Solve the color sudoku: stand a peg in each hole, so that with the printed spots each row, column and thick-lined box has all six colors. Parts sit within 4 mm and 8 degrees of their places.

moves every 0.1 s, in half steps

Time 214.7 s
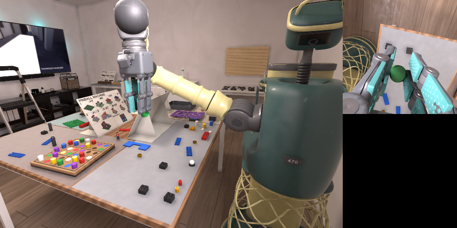C517 R475531371500600500412500548024e466513484

B558499491
B555499491
B551500494
B548500494
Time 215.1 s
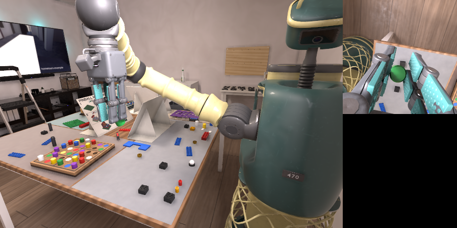C517 R461531353500600500413500550024e455513467

B544500493
B540500494
B536500494
B532500494
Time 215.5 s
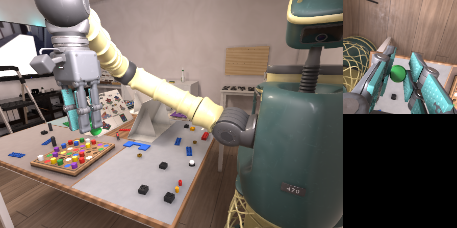C517 R450531341500600500414500552024e447513455

B527500496
B523500497
B519500497
B515500497
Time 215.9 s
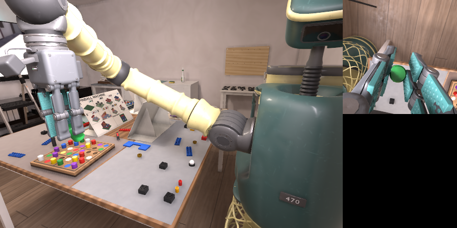C517 R444531334500600500415500552024e442513447

B510500498
B505500499
B501500498
B499500493
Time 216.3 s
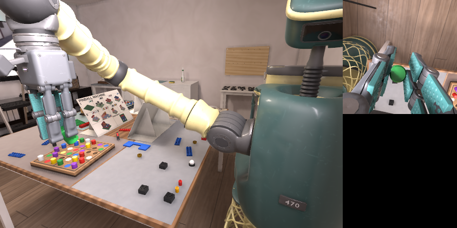C517 R442531332500600500415500553024e440513446

B499500486
B498500480
B498500473
R502498502 B497500466
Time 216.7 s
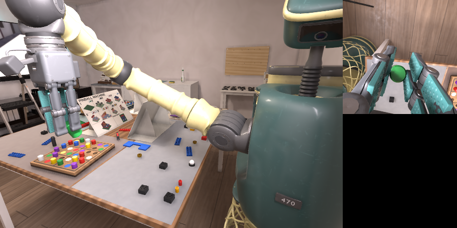C517 R440531342500600500418500558024e444513456

B497500460
R502498504 B497500455
B496500449
B495500443
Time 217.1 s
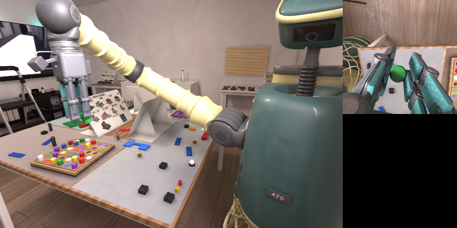C517 R436531367500600500427500568024e456513479

B495500438
B495500434
B495500430
B495500426
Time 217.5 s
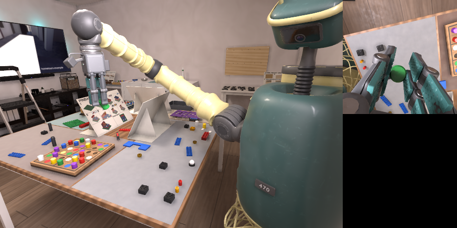C517 R437531403500600500442500582024e479513509

R502498502 B494500423
B494500421
B494500419
B494500417
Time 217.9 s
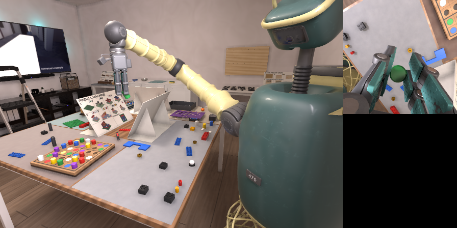C517 R447531446500600500463500593024e513513538

B494500416
B494500416
B493500416
B493500417
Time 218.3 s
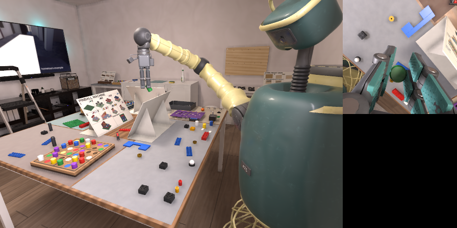C517 R469531487500600500488500599024e557513559

B494500419
B494500421
B494500423
B494500426
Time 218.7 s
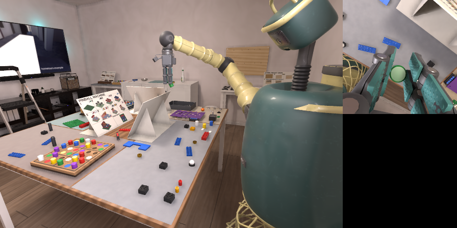C517 R499531519500600500512500599024e601513568

B495500430
B495500435
B495500440
R498500496 B496500444
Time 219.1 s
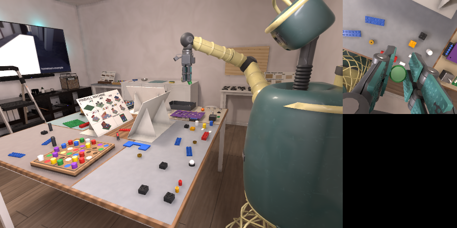C517 R529531540500600500532500595024e639513568

B496500450
B496500456
B497500462
R498498498 B497500469
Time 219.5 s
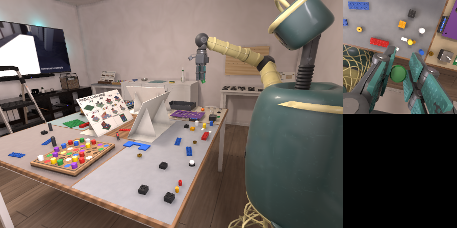C517 R551531550500600500545500589024e664513563

B498500476
B499500482
R496498498 B499500489
hold
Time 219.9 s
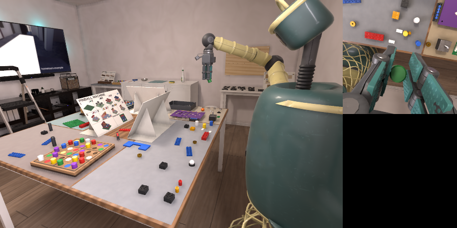C517 R561531554500600500550500587024e674513559

hold
R498500498
hold
hold
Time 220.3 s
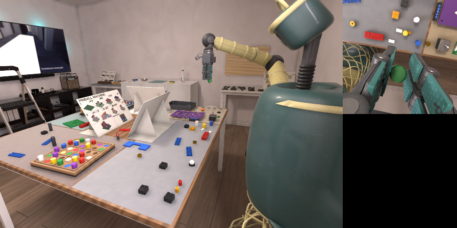C517 R561531554500600500550500587024e674513559

R482504486
R465512471
R443520453502500502500
R427526440502498504500
